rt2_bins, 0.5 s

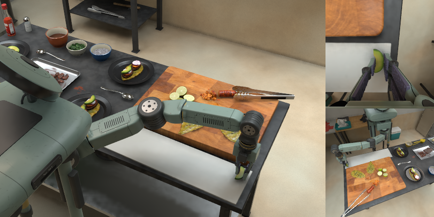R 524 -598 36, 0 0 -100, 0 -100 0, 20. Base. Camera -512 -810 1228, 67 36 -66, 48 -88 1

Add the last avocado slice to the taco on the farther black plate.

0 144 155 190 128 130 130 213 128 128 128
